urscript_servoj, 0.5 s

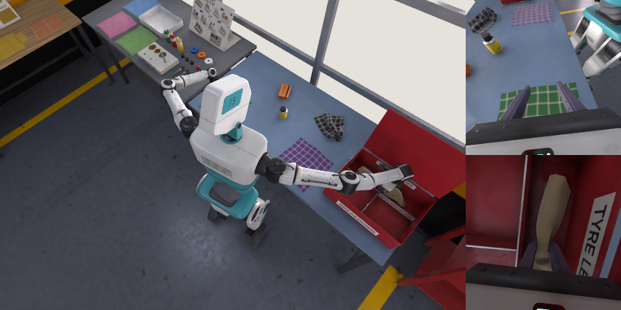R joints 83 72 -105 34 -67 74 -118, 398 -723 20, 11 5 -99, 96 -26 9, 30. L joints 89 64 -106 84 135 -72 -97, 441 261 69, -15 -65 -74, -97 23 0, 70. Torso joints 354. Base. Camera -461 -442 1489, 37 32 -87, 53 -84 -8
servoj([1.4507, 1.2645, -1.8276, 0.5854, -1.1619, 1.2920, -2.0516]) # right
rq_move(196) # right
servoj([1.5484, 1.1125, -1.8513, 1.4715, 2.3592, -1.2623, -1.6867]) # left
rq_move(115) # left
set_torso([0.354])
set_base([0.000, 0.000, 0.0000])

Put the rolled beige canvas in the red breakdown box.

servoj([1.4424, 1.2487, -1.8233, 0.5564, -1.1502, 1.2976, -2.0657]) # right
rq_move(144) # right
set_base([0.000, 0.000, 0.0002])
